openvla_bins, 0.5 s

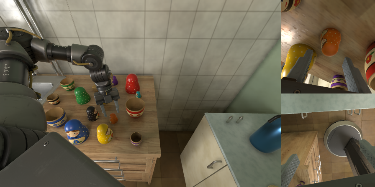R 363 154 219, 0 73 68, 14 68 -72, 110. L -150 97 616, 14 90 41, 91 -28 30, 55. Base. Head 31 43. Camera 564, 0 -73 -68

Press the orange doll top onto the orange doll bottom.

128 128 128 128 128 128 255 128 142 141 128 128 128 35 128 128 128 128 128
